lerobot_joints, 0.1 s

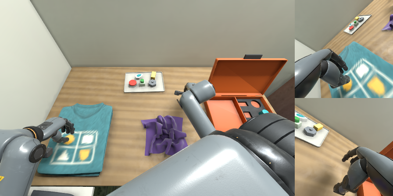R joints -27 14 4 131 -8 -75 41, 378 -417 83, 2 0 -100, 75 -66 2, 48, tips 16 2 123, 27 90 125, 6 44 74, -13 40 67. L joints -6 35 -19 137 31 -78 4, 437 165 128, -2 1 -100, -81 58 2, 14, tips 17 -31 124, 25 -62 125, 6 -62 125, -14 -63 121. Torso joints 709. Base. Camera 114 -35 654, 52 -28 -81, -47 -88 0
{"right_j1.pos": -27.2, "right_j2.pos": 13.6, "right_j3.pos": 4.2, "right_j4.pos": 131.1, "right_j5.pos": -7.6, "right_j6.pos": -74.8, "right_j7.pos": 40.7, "right_grip.pos": 50, "right_thumb_x.pos": 16.4, "right_thumb_y.pos": 2.5, "right_thumb_z.pos": 123.3, "right_index_x.pos": 27.5, "right_index_y.pos": 90.0, "right_index_z.pos": 125.0, "right_middle_x.pos": 5.6, "right_middle_y.pos": 43.7, "right_middle_z.pos": 74.4, "right_ring_x.pos": -13.1, "right_ring_y.pos": 40.3, "right_ring_z.pos": 66.5, "left_j1.pos": -5.7, "left_j2.pos": 35.2, "left_j3.pos": -19.4, "left_j4.pos": 136.6, "left_j5.pos": 31.5, "left_j6.pos": -77.7, "left_j7.pos": 3.9, "left_grip.pos": 15, "left_thumb_x.pos": 17.1, "left_thumb_y.pos": -31.1, "left_thumb_z.pos": 123.8, "left_index_x.pos": 24.9, "left_index_y.pos": -62.1, "left_index_z.pos": 124.5, "left_middle_x.pos": 5.6, "left_middle_y.pos": -62.1, "left_middle_z.pos": 124.7, "left_ring_x.pos": -14.0, "left_ring_y.pos": -63.0, "left_ring_z.pos": 121.2, "t1.pos": 709.1, "forward.pos": 0.0, "left.pos": 0.0, "turn_left.pos": 0.0}

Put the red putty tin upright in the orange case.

{"right_j1.pos": -19.0, "right_j2.pos": 14.4, "right_j3.pos": -0.5, "right_j4.pos": 126.5, "right_j5.pos": -9.8, "right_j6.pos": -77.9, "right_j7.pos": 41.9, "right_grip.pos": 50, "right_thumb_x.pos": 16.5, "right_thumb_y.pos": 1.9, "right_thumb_z.pos": 123.3, "right_index_x.pos": 27.0, "right_index_y.pos": 90.2, "right_index_z.pos": 125.0, "right_middle_x.pos": 5.6, "right_middle_y.pos": 43.9, "right_middle_z.pos": 74.2, "right_ring_x.pos": -13.1, "right_ring_y.pos": 40.3, "right_ring_z.pos": 66.6, "left_j1.pos": -5.8, "left_j2.pos": 35.2, "left_j3.pos": -19.4, "left_j4.pos": 136.5, "left_j5.pos": 31.5, "left_j6.pos": -77.6, "left_j7.pos": 3.8, "left_grip.pos": 15, "left_thumb_x.pos": 17.2, "left_thumb_y.pos": -30.8, "left_thumb_z.pos": 123.9, "left_index_x.pos": 24.8, "left_index_y.pos": -62.2, "left_index_z.pos": 124.3, "left_middle_x.pos": 5.6, "left_middle_y.pos": -61.4, "left_middle_z.pos": 124.3, "left_ring_x.pos": -14.4, "left_ring_y.pos": -63.0, "left_ring_z.pos": 121.2, "t1.pos": 709.7, "forward.pos": 0.0, "left.pos": 0.0, "turn_left.pos": 0.0}
